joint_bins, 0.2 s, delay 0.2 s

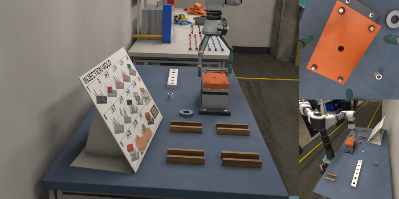R joints 81 45 -96 122 77 -83 84, 483 -128 149, 1 0 -100, 100 -10 0, 145, tips 0 -79 200, 68 39 199, -68 40 200. Torso joints 472. Base. Camera 702 1343 532, 1 -94 -33, -100 -2 1

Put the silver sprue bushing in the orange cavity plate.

128 128 128 128 128 128 128 211 128 128 128 128 128 128 128 128 128 128 128 128 128
